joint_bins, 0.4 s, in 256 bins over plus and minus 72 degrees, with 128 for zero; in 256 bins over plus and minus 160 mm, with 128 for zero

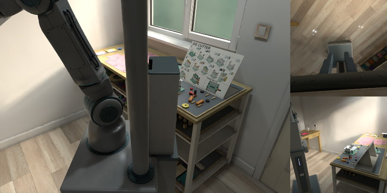R joints -32 12 -37 112 8 58 -9, 481 -7 329, 0 0 -100, -1 -100 0, 28. Torso joints 587. Base. Camera -116 593 738, 4 -85 -52, -100 -4 -2

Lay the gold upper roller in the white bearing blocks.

128 128 128 128 128 128 128 66 128 146 127 119
